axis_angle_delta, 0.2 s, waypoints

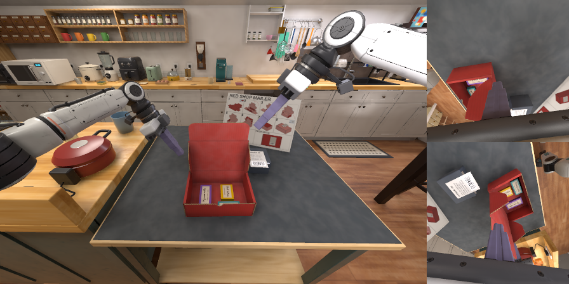R 561 -146 310, 14 47 -87, -82 55 16, 0. L 605 133 164, 0 -46 -89, 100 -1 0, 0. Base. Head 0 34. Camera 158 0 518, 83 0 -56, 0 -100 0

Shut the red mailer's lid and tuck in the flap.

right position: 0.2 1.0 1.7; rotation: -0.05 0.38 -0.92 9.2; gripper: 0.0
left position: 0.0 0.0 0.0; gripper: 0.0
base: 0.0 0.0 0.0
